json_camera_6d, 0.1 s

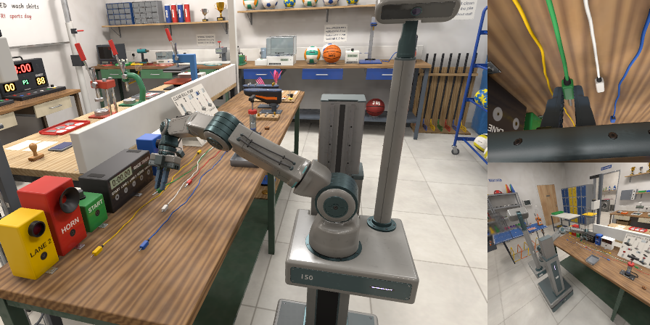R -314 90 1255, -17 98 -12, 93 11 -36, 13. Base. Camera 618, -4 -92 -39
{"arm": {"position": [-0.314, 0.090, 1.255], "rotation": [0.337, 0.174, 0.925, 0.927, 0.113, -0.359], "gripper": 0.013}, "base": [0.000, 0.000, 0.000]}

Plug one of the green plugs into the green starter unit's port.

{"arm": {"position": [-0.329, 0.088, 1.212], "rotation": [0.487, 0.200, 0.850, 0.833, 0.185, -0.521], "gripper": 0.000}, "base": [0.000, 0.000, 0.000]}
